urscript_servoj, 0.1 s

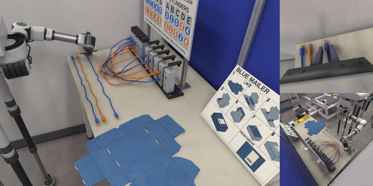R joints -94 89 107 102 138 87 -110, 586 500 32, -4 71 -70, 100 6 0, 22. Torso joints 649. Base. Camera 447 -969 847, 26 73 -63, 94 -33 0
servoj([-1.6349, 1.5570, 1.8687, 1.7800, 2.4142, 1.5202, -1.9238])
rq_move(203)
set_torso([0.649])
set_base([0.000, 0.000, 0.0000])

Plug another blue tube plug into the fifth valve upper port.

servoj([-1.6330, 1.5418, 1.8829, 1.7421, 2.4297, 1.4890, -1.9117])
set_base([0.000, 0.000, -0.0001])
